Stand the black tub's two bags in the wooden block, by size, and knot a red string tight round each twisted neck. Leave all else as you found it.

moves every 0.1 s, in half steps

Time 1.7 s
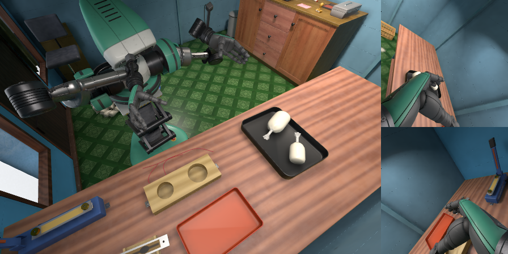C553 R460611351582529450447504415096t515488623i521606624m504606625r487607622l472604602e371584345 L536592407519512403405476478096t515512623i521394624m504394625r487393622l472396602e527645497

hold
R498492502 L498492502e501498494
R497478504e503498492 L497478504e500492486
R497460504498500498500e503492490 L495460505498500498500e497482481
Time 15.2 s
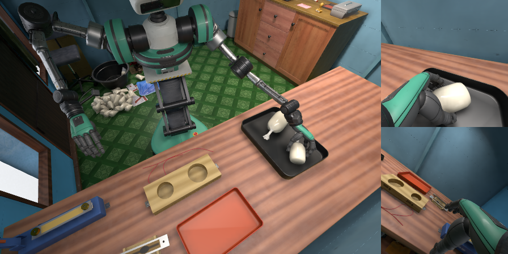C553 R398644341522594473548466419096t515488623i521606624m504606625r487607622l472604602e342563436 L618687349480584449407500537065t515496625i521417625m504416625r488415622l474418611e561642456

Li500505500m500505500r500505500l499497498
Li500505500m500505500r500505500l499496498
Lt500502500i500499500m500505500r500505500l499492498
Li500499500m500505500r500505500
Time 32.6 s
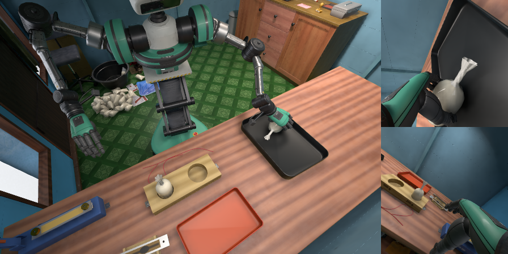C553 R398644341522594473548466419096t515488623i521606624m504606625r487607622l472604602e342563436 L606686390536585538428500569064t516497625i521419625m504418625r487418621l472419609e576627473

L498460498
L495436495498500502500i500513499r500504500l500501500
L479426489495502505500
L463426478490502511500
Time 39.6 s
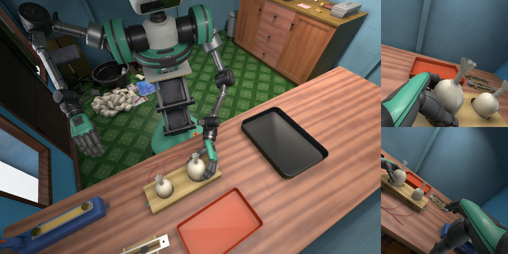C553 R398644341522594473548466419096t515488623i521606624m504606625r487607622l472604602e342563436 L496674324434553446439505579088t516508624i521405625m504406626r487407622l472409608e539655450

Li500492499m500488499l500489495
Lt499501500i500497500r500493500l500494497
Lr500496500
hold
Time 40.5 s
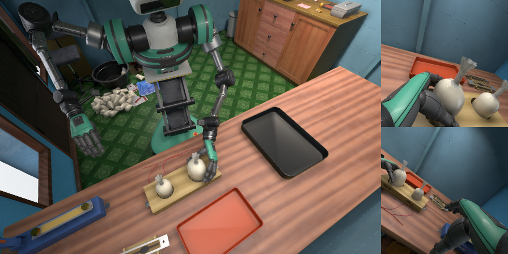C553 R398644341522594473548466419096t515488623i521606624m504606625r487607622l472604602e342563436 L496674324434553446439505579096t515512623i521394624m504394625r487393622l472397603e539655450

Ll500499500
hold
hold
hold
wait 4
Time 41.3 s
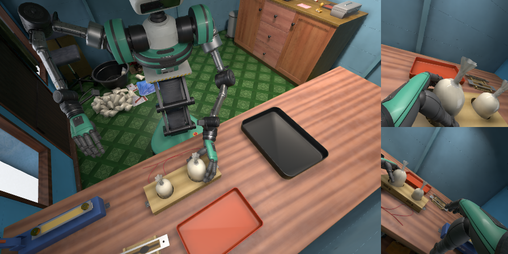C553 R398644341522594473548466419096t515488623i521606624m504606625r487607622l472604602e342563436 L496674324434553446439505579096t515512623i521394624m504394625r487393622l472395602e539655450

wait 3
L500500500
L502502500
hold
L500500500
hold
hold
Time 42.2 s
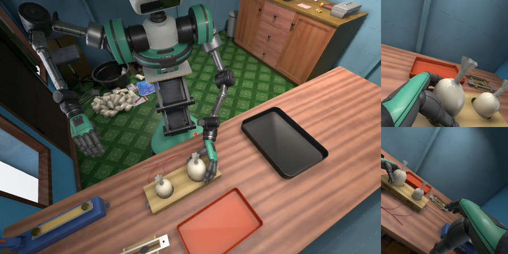C553 R398644341522594473548466419096t515488623i521606624m504606625r487607622l472604602e342563436 L496674323434553446439505579096t515512623i521394624m504394625r487393622l472395602e539655450

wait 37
L507492505
L514482512
L525468522
L536456530
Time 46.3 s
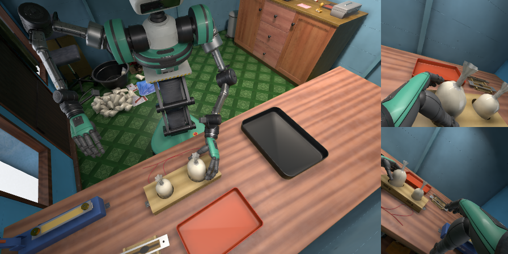C553 R398644341522594473548466419096t515488623i521606624m504606625r487607622l472604602e342563436 L499671326434553446439505579096t515512623i521394624m504394625r487393622l472395602e542655452

L545442537
L549434540
L543434537e555472526
L536440532e547472521
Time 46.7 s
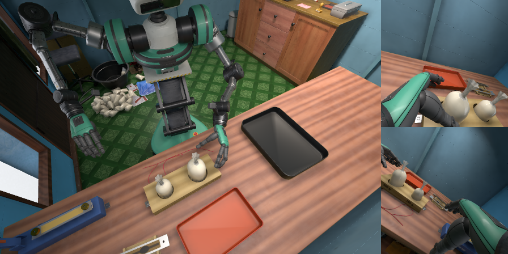C553 R398644341522594473548466419096t515488623i521606624m504606625r487607622l472604602e342563436 L509658334435553446438505579096t515512623i521394624m504394625r487393622l472395602e553651458

L525456522e532478515
L516472515
L507486507
hold
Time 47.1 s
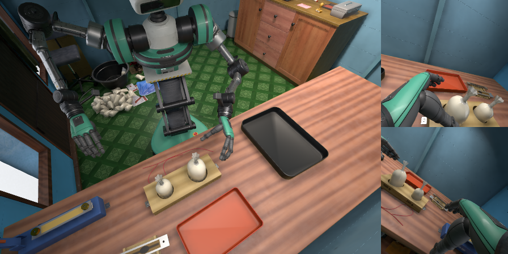C553 R398644341522594473548466419096t515488623i521606624m504606625r487607622l472604602e342563436 L513651337435553446439505579096t515512623i521394624m504394625r487393622l472395602e558648461

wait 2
Rm500499500
Ri498500500m500485500r500492501l500499501
Ri496500500m500453485r500462496l502480507
Ri495500500m501445465r502437471l505448498
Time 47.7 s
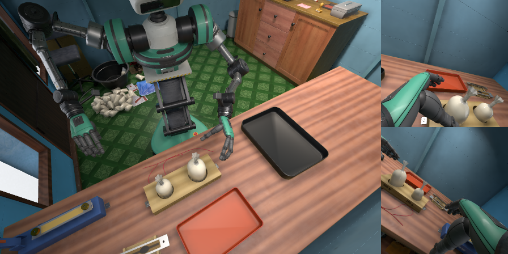C553 R398644341522594473548466419092t515488623i519606624m504585623r487592623l472599605e342563436 L513651337434553446439505579096t515512623i521394624m504394625r487393622l472395602e558648461

Rm502459453r502448450l507438471
Ri498500500m502483465r502475452l505460452
Rr501496474l502487463
Rl500501483
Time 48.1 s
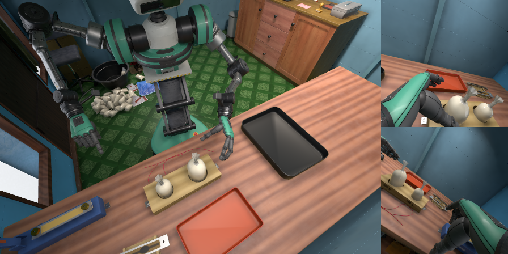C553 R398644341522594473548466419071t515488623i515605624m506544576r490540569l479538565e342563436 L513651337434553446439505579096t515512623i521394624m504394625r487393622l472395602e558648461

hold
Rr500500498l500501498
Li499500500m500509500r500502500
Rr500500499 Li497500500m500530494r500525500l501510505
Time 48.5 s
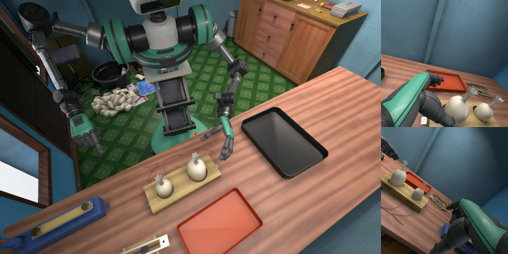C553 R398644341522594473548466419072t515488623i515606624m506543575r490540566l478539560e342563436 L513651337434553446439505579096t515512623i520394624m504400625r487396622l472396602e558648461

Li495500500m501552474r501556483l504539505
Li495500500m502550454r502559457l507562485
Lm502529458r503537451l506552456
Lr502511466l503524458
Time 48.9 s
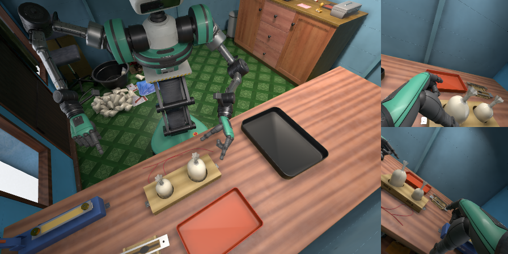C553 R398644341522594473548466419072t515488623i515606624m506543575r490540566l478539560e342563436 L513651337434553446439505579072t515512623i515395624m506456578r490460577l479463576e558648461

hold
Lm500500498l500498493
Lt500497501i500503501m500500499r500499496l500499495
R508502501500502500500t500506502i500495502 L505500507501502496500t500490502i500512502
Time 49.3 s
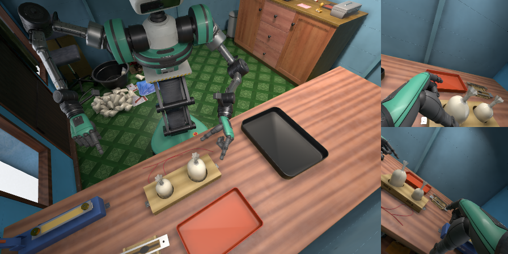C553 R398644341522594473548466419071t515488623i515605624m506543575r490540566l478539560e342563436 L513651337434553446439505579069t515510624i515396624m506456575r490460568l478461561e558648461

R520504501502504500500t500511502i500489502 L509502518501504490500t500485501i500517499
R546510503504510499500t500511501i500489501 L519506537503510480500t500488499i500514495r500500499
R570516504508516499500t500511499i500488497 L530510559505516468500t500491495i500511488
R576516505508518501500t500508495i500490491 L533512564505518466500t500492490i501511485
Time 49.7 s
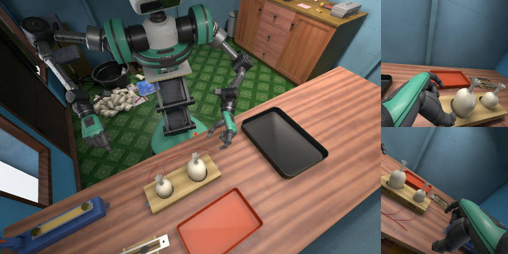C553 R409646341520595475541469414049t515502624i515589624m506543575r490540566l478539560e338574433 L518653347441565452447513584042t515494622i515417616m506456574r490460566l478461560e564643466

R564514506506516501500t500509490i500488484 L528510555504516470500t501489484i501511488
R554512502504512501500t501512484i501489486 L523508546504514474500t501490486i502510494
R548512501504512501500t501510486i501490491 L522508544504512476500t501489492i501509499
R546514503506514499500t501512491i501490497e520668477 L521508546504512476500t501490497i502511500
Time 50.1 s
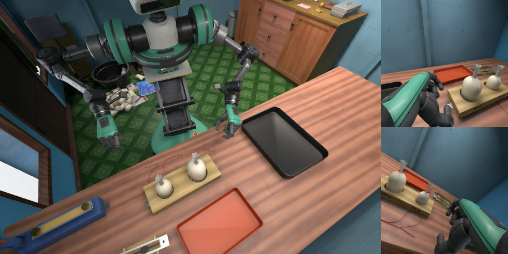C553 R421649342517596477533472410027t517516608i516574608m506543575r490540566l478539560e335600427 L523655357450576459458520589022t517480607i517431608m506456574r490460566l478461560e572635474

R564518506508516499500t500510497i501490499e548658461 L528510559504516470500t501488499i501510500
R592520506510520501500t501511499i502488500e582644435 L539514577506520460500i501505500
R612524507510524501500t501508500i501495500 L542516585507522455500i500503500
R620526508512526502500i501495500 L540516583507522456500t500496500i500501500
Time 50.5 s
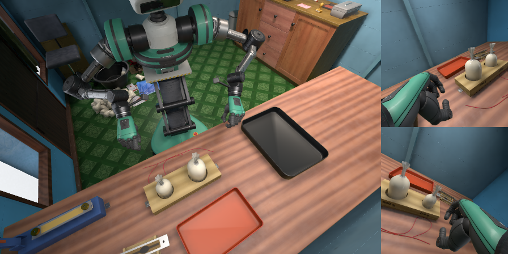C553 R440653343514597482518479404010t518528606i518563608m506543575r490540566l478539560e351631416 L531659373470590468478526594008t517470606i518438608m506457574r490460566l478461560e579622486

R622528508512528500500t500505500 L532514568507520465500t500503499i501505498m500500499r500500499l501500499
R622526508512528500500t499497499i500496499m500500499l501500499 L521510546506514477500t500502500i500501500m500500501r499500500l501500500
R622528508512528502500t500505497i501490496m500500497r500501498l501500498 L512506526502508486500t500498500m500500501r500500501
R622528508512528502500t500502500i499500500m500501500r500501500l501500500e641522461 Lt500495499i500503499m500500499r500500499l500500499
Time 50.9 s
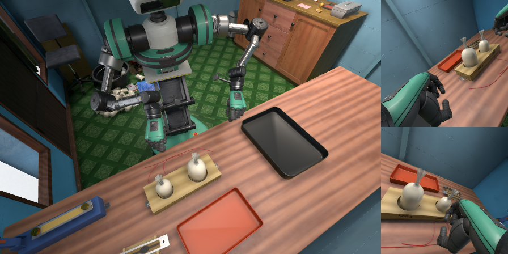C553 R465659344510599488498488401003t517532605i519556606m506543573r490540565l479539559e381645403 L536661382482594472490526596006t517469606i518440608m506457575r490460566l479461560e582610493

R620528508512528500500m500500501r500500501e638508470 Lt500499500i500499500m500500499r501500500l500501500
R618528508512528500500t500499500i499502501r500500501e636498482 Lt500499500i500501500r499500500
R612524507510526500500t500500501i500502501 Lt500499501i499498501m500500501r500500501
R600520507508522499500
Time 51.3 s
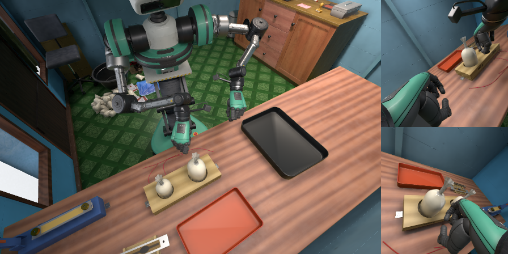C553 R489665346509599495478497402004t517533606i518560607m506543574r490540566l479539560e410645399 L536661382482594473490526596004t517467606i518440608m506457574r490460566l479461560e582610494

R578516506506518501500t500501501 Li500499500
R552512504504512501500
R528506502502506498500
hold
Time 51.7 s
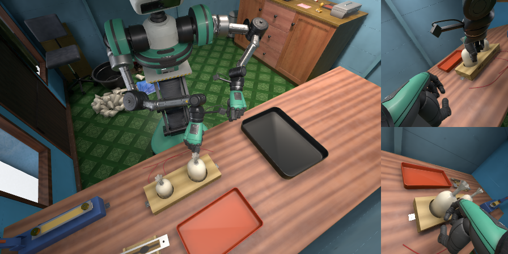C553 R499667347508600497471500404004t517533607i518561608m506543574r490540566l479539560e424642400 L536661382482594473490526596004t517467606i518440608m506457574r490460566l479461560e582610494

R500500500
R498500500500500500500
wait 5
R498498500
hold
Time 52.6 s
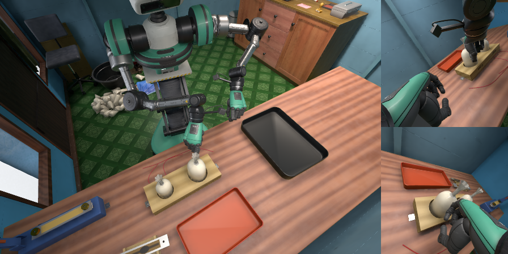C553 R499667347508600497471500404004t517533607i518561608m506543574r490540566l479539560e424642400 L536661382482594473490526596004t517467606i518440608m506457574r490460566l479461560e582610494

hold
R500500500
B499500500
B491502503
B478507508
B467511513
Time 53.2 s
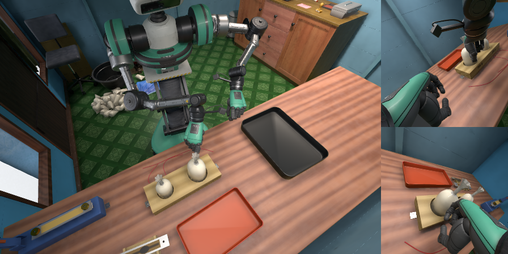C553 R500668350508600498472501404004t517533607i518561608m506543574r490540566l479539560e425642404 L537662385482595473489525596004t517467606i518439608m506457574r490460566l479461560e582610499

B466511513
B474508510
hold
hold
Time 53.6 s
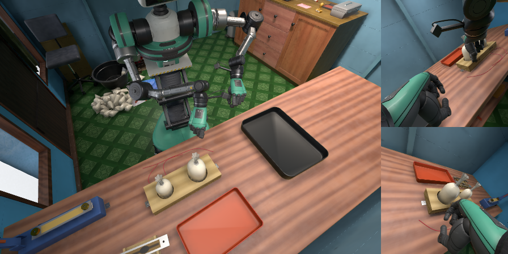C553 R505666366508600497475499403004t517533607i518561608m506543574r490540566l479539560e428642415 L540660402483594471487527595004t517467606i518439608m506457574r490460566l479461560e581610514

hold
hold
hold
hold
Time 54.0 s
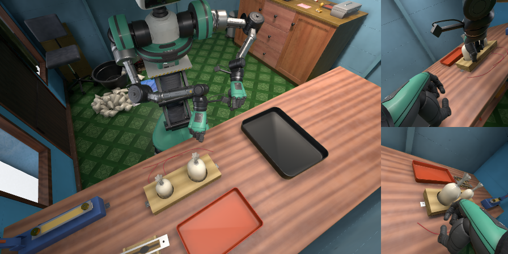C553 R504667363508600498474500403004t517533607i518561608m506543574r490540566l479539560e428642414 L540661399483594472487526596004t517467606i518439608m506457574r490460566l479461560e581610513

hold
hold
hold
hold
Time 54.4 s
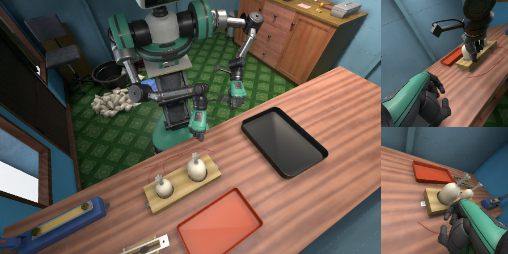C553 R504667363508600498474500403004t517533607i518561608m506543574r490540566l479539560e428642414 L540661399483594472487526596004t517467606i518439608m506457574r490460566l479461560e581610513

R500510502
R500524502
R498548500 L498498500
R496566499 L498496500
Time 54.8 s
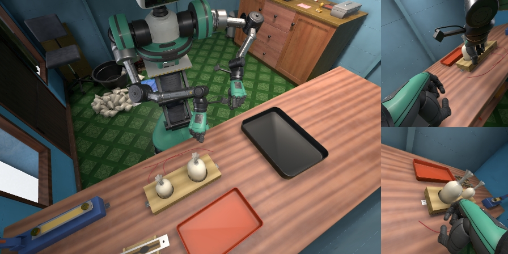C553 R504672363508600498474500403004t517533607i518561608m506543574r490540566l479539560e427644415 L540661400483594472487526596004t517467606i518439608m506457574r490460566l479461560e581610513

R496576501 L496496499
R498572502 L498496500
R498552502 L498496500
R500532502
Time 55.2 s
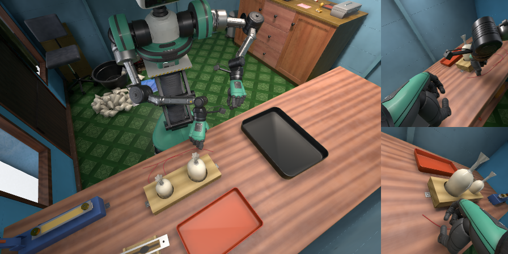C553 R504687363508600498474500403004t517533607i518561608m506543574r490540566l479539560e426648418 L540660400483594472487526596004t517467606i518439608m506457574r490460566l479461560e581610513

R500514500
R500506500
R500502500
hold
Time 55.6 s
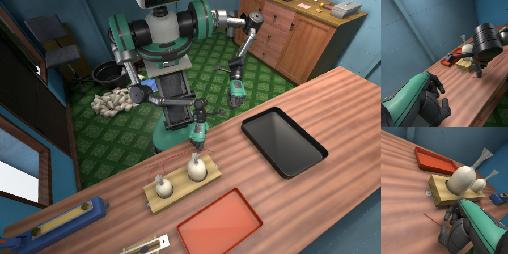C553 R504689363508600498474500403004t517533607i518561608m506543574r490540566l479539560e426649419 L540660400483594472487526596004t517467606i518439608m506457574r490460566l479461560e581610513

hold
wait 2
R498506500498498500500
R498514498496496501500
R496524497494496501500
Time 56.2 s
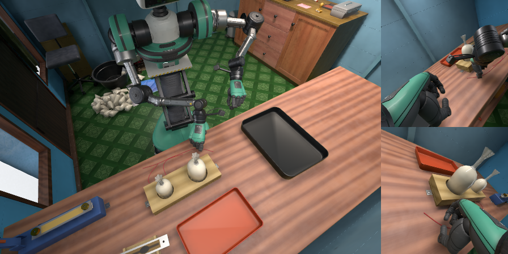C553 R504690363508600496476498403004t517533607i518561608m506543574r490540566l479539560e425649419 L540660400483594472487526596004t517467606i518439608m506457574r490460566l479461560e581610513

R496528497492496501500e490504500
R498526500494496501500
R498518500
R500512500
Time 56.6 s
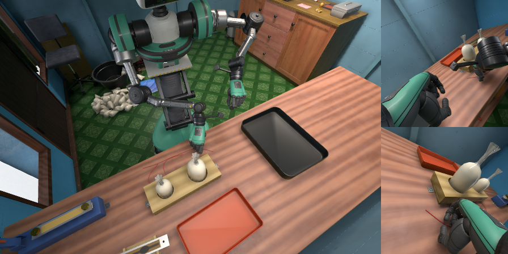C553 R503695363507599493478494403004t517533607i518561608m506543574r490540566l479539560e424650420 L540660400483594472487526596004t517467606i518439608m506457574r490460566l479461560e581610513

R500508500
R500504500
hold
hold
R500502500
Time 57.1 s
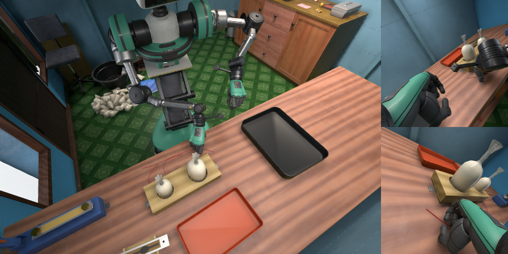C553 R503697363507599493478494403004t517533607i518561608m506543574r490540566l479539560e424650420 L540660400483594472487526596004t517467606i518439608m506457574r490460566l479461560e581610513

R500504500
hold
R500504500
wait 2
Rt500504500i500495500
R498502500
Ri500495500
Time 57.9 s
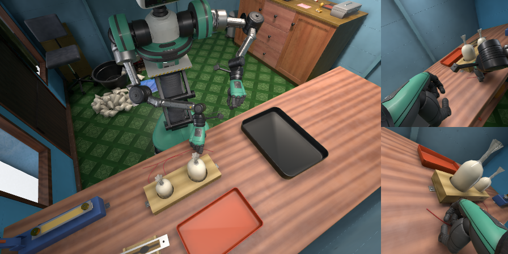C553 R503697363507599493478495403000t517536606i518557608m506543574r490540566l479539560e424650420 L540660400483594472487526596004t517467606i518439608m506457574r490460566l479461560e581610513

Ri501495500
Ri501495500
Rt500501501i500495500
Rt500503501i500495499 L500498500
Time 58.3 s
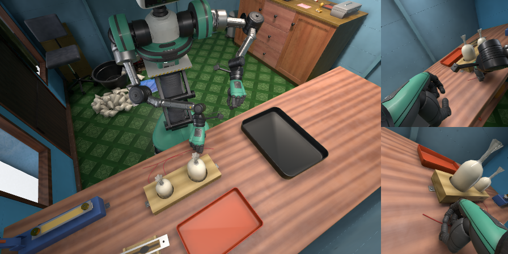C553 R503697363507599493478494403000t517538606i519552608m506543574r490540566l479539560e424650420 L540660400483594472487526596004t517467606i518439608m506457574r490460566l479461560e581610513

hold
Rt501504500i501496498
R500502500t501505500
Rt500501499i500498498
R500500500t501503498i501495497m500500499r500500499l500500499
R500494500t501506496i502492495m500500497r500500497l500500497
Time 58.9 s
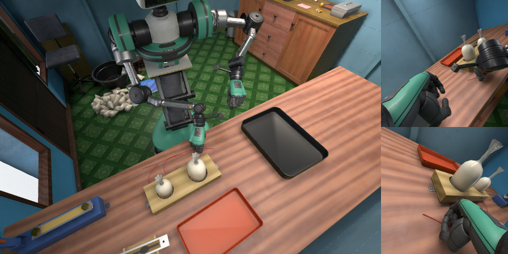C553 R503697363507599493478495403000t517539607i519551608m507543574r490540565l479539559e424650420 L540660400483594472487526596004t517467606i518439608m506457574r490460566l479461560e581610513

R498484500500498500500t501508495i502491494
R494472499498496500500m500500497r500500497l501500497
R482458499496488499500m500500497r500500497l501500498
R468444497494478499500m500500497l500500498
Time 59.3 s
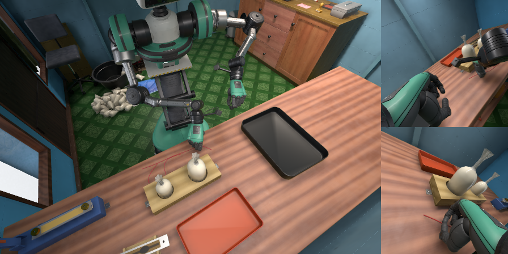C553 R501690362508599491484493402000t517539607i519551608m507543570r490540561l479540556e421650419 L540660400483594472487526596004t517467606i518439608m506457574r490460566l479461560e581610513

R448430494490466499500m500500497r500500497l500500498
R434420492486458496500m500500497l500500498e386488475
R427414489486454496500m500500497r500501497l500501498 L502500502
R425410485486450496500m500500497l500501498 L505502505
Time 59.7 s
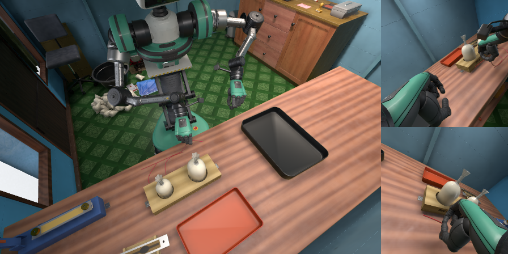C553 R487673360514598485514483402000t517539607i519551608m507543566r490541558l479540553e399648415 L540660400483594472487526596004t517467606i518439608m506457574r490460566l479461560e581610513

R424410479489450494500m500500497r500501498l500501498 L511504508
R425412475493452493500m500501498 L517504511502500498500
R426412469495452493500r499501499l500501499 L521506511504500501500
R426412467495452493500m500501499l500501499e403428502 L524508514
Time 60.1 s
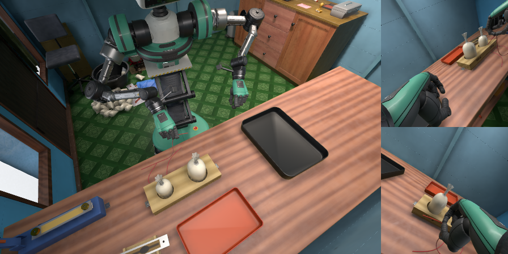C553 R472655355523596486547476415000t517539607i519551608m507544563r490542557l478541551e375638414 L544661402482595473487524596004t517467606i518439608m506457574r490460566l479461560e582606515

R426410465495454493500r499501499e414426505 L524508514502500500500
R426410465495456491500r500501499 L524508516
R427410463497458491500 L524508516504500501500
R429410463499458492500 L524508514
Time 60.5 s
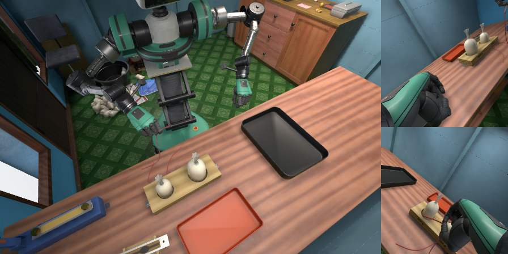C553 R457636348531595491570471434000t517539607i519551608m507545563r490542556l478542551e360624416 L549663405482595475487523596004t517467606i518439608m506457574r490460566l479461560e581601518

R431410463499460492500r500501500 L524508514504500501500
R432412466499462494500 L524508514
R443416473499464494500 L524508514502500500500
R462426482499468494500 L524506514502500500500
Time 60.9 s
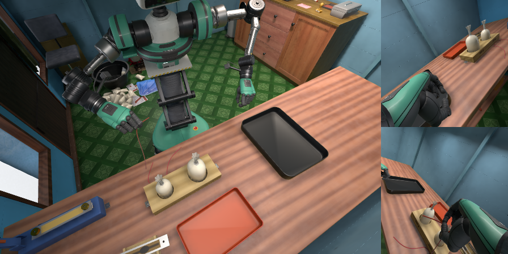C553 R444618342537593499583467455000t517539607i519551608m507545563r490543556l478542551e360618413 L554665408482596477487521597004t517467606i518439608m506457574r490460566l479461560e581596520

R499444496501474496500 L524506514504500501500
R537464512500482498500 L526508514
R575482527 L526508516502500500500
R598494537 L524508516502500500500
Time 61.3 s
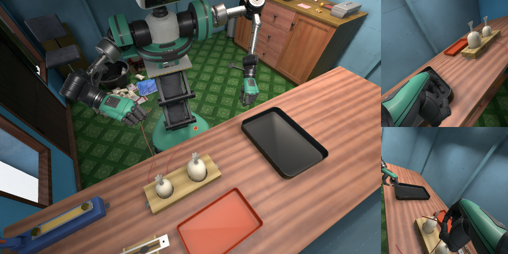C553 R454612346538592504587466465000t517539607i519551608m507545563r490543556l478542551e367617407 L559667411482596479487519597004t517467606i518439608m506457574r490460566l479461560e580592521

R609498543 L522506513502500500500
R609502545e541502480 L519504511
R597506539500500500500e539500484 L513504508502500500500
R578510532 L507504505
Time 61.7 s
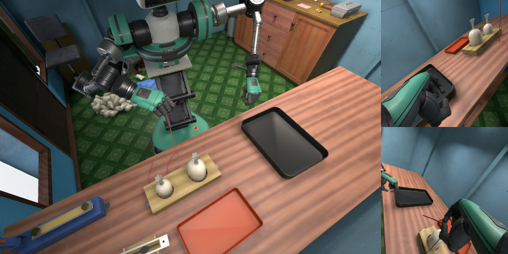C553 R475612354537593504587466465000t517539607i519551608m507545563r490543556l478542551e376618403 L563668413482596480487518598004t517467606i518439608m506457574r490460566l479461560e580589522

R553516522 L504500503
R532520513
R513518506
R504514503
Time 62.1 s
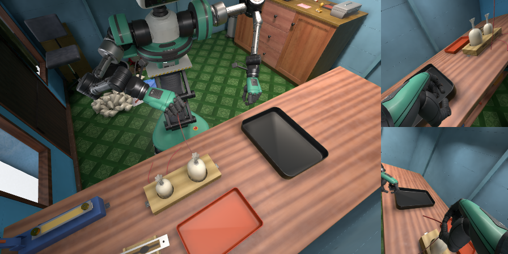C553 R481616356538593503587466465000t517539607i519551608m507545563r490543556l478542551e380620402 L563668413482596480487518598004t517467606i518439608m506457574r490460566l479461560e580589522

L500500500
hold
hold
hold
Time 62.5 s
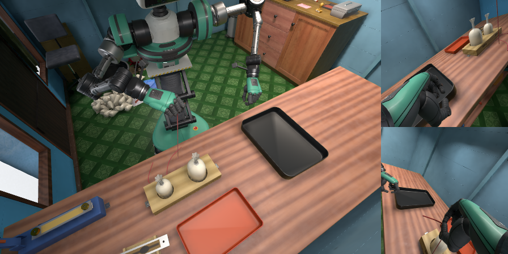C553 R481617356538592503587466465000t517539607i519551608m507545563r490543556l478542551e379620403 L563668413482596480487518598004t517467606i518439608m506457574r490460566l479461560e580589522

hold
hold
R507506507498498500500
R518514517496494501500
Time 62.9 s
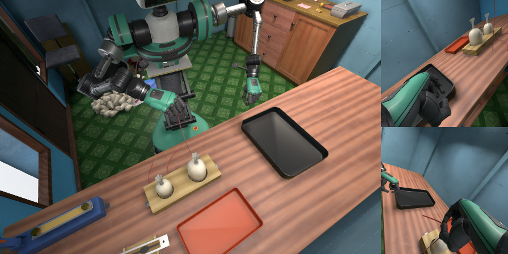C553 R482618357538593503587465466000t517539607i519551608m507545563r490543556l478542551e379620403 L563668413482596480487518598004t517467606i518439608m506457574r490460566l479461560e580589522

R535528534494490501500
R548538544493486503500
R553546550491484503500
R555548553491482503500
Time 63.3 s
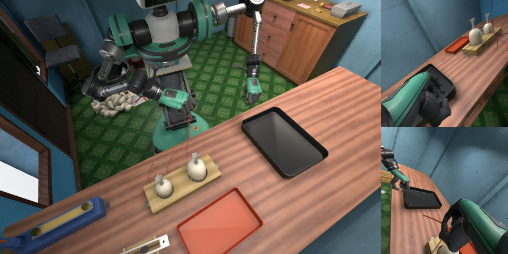C553 R492626366536593502591466477000t517539607i519551608m507545563r490543556l478542551e383624403 L563668413482596480487518598004t517467606i518439608m506457574r490460566l479461560e580589522

R551554552492482501500
R547560552494482501500
R543562551494482501500
R541562551494482501500
